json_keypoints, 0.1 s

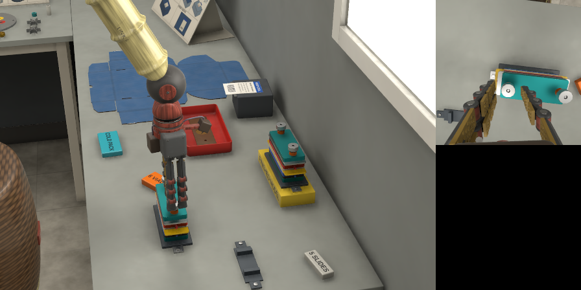R 510 -28 129, 0 0 -100, -17 99 0, 45. Base. Camera 361 -1373 1059, 16 84 -51, 98 -19 -1
{"arm": {"points": [509.2, -27.5, 248.6, 515.1, -59.4, 128.7, 504.4, 4.2, 128.5]}, "base": [0.0, 0.0, 0.000]}

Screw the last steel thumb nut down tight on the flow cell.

{"arm": {"points": [499.8, -27.0, 289.8, 508.7, -76.1, 169.9, 492.2, 22.0, 169.7]}, "base": [0.1, 0.0, 0.000]}
